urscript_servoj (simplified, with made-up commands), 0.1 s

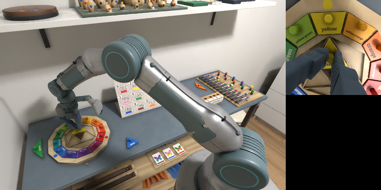R joints -15 51 74 -2 56 -123, 674 164 857, -3 -3 -100, -66 -75 4, 11. Torso joints 145. Base. Camera 68 364 1467, 53 -61 -59, -75 -66 1
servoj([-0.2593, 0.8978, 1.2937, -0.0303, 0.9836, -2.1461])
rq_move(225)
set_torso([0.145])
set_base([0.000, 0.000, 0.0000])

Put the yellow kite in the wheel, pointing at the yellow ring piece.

servoj([-0.2607, 0.9064, 1.2961, -0.0307, 0.9724, -2.1432])
rq_move(232)
set_base([0.000, 0.000, 0.0001])
